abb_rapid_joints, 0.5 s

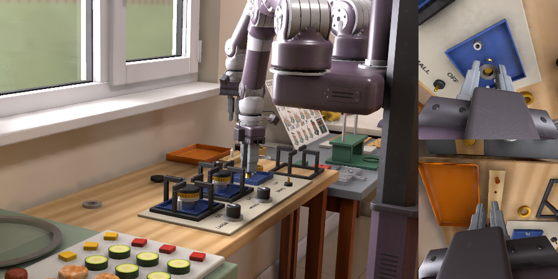R joints 26 60 12 73 1 34 51, 493 -399 141, 0 1 -100, -98 -21 0, 12. L joints -53 67 26 61 0 27 105, 333 -175 46, -1 1 -100, 79 -61 -1, 30. Torso joints 874. Base. Camera -432 1540 514, 45 -87 -21, -88 -47 3
T_ROB_R: MoveAbsJ [26.0,60.2,12.4,73.4,0.5,34.1,51.2], vmax, fine, tool0;
T_ROB_R: g_MoveTo 12.0;
T_ROB_L: MoveAbsJ [-53.1,67.2,25.6,60.7,0.1,27.2,105.3], vmax, fine, tool0;
T_ROB_L: g_MoveTo 29.8;
Set_torso [874.4];
Set_base [0.0,0.0,0.0];

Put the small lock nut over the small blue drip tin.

T_ROB_L: MoveAbsJ [-53.2,69.8,25.2,58.8,0.1,26.7,105.3], vmax, fine, tool0;
T_ROB_L: g_MoveTo 20.0;
